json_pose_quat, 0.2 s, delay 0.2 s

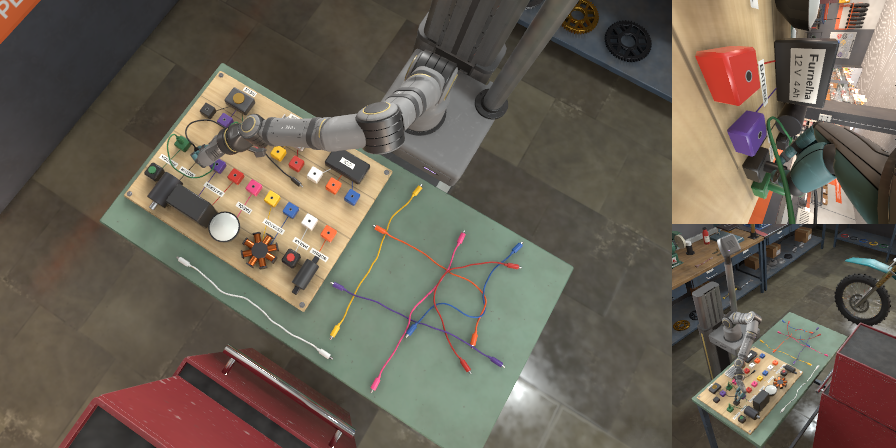R 476 -425 41, -8 -74 -66, 99 -16 6, 0, tips 10 31 103, 13 49 106, 6 38 53. Base. Camera 685 124 1159, -20 -12 -97, -53 85 0
{"arm": {"position": [0.476, -0.425, 0.041], "rotation": [0.285, 0.702, 0.582, -0.294], "gripper": 0.000, "thumb": [0.010, 0.031, 0.103], "index": [0.013, 0.049, 0.106], "middle": [0.006, 0.038, 0.053]}, "base": [0.000, 0.000, 0.000]}

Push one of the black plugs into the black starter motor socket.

{"arm": {"position": [0.475, -0.426, 0.041], "rotation": [0.286, 0.692, 0.597, -0.289], "gripper": 0.002, "thumb": [0.009, 0.030, 0.103], "index": [0.013, 0.050, 0.106]}}
